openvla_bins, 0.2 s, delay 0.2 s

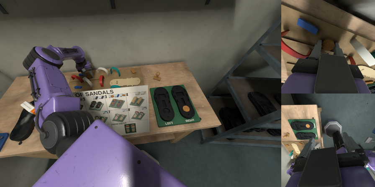R 422 41 216, 0 57 82, 30 78 -54, 94. L -423 -147 858, 0 57 82, 95 -25 17, 43. Base. Head 34 55. Camera 650, 0 -57 -82

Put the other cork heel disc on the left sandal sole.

128 128 128 128 128 128 255 155 121 110 128 128 128 100 128 128 128 128 128
